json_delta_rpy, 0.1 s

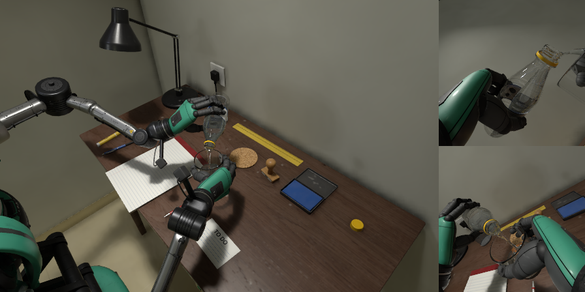R 587 -181 146, 33 89 -32, 94 -35 0, 68, tips 15 8 125, 21 91 126, 4 92 125, -13 92 121, -28 91 108. L 693 -106 206, 90 -33 -30, -17 36 -92, 51, tips 18 -11 125, 21 -76 125, 4 -79 125, -12 -78 121, -28 -88 110. Camera 295 -623 688, 45 59 -67, 75 -66 -8

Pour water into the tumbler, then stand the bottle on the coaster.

{"right": {"position": {"x": 0.1, "y": 0.0, "z": 0.0}, "grip": 0.56}, "left": {"position": {"x": -0.3, "y": 0.7, "z": -0.8}, "rotation": {"roll": -0.2, "pitch": 0.4, "yaw": 0.0}, "grip": 0.38}}
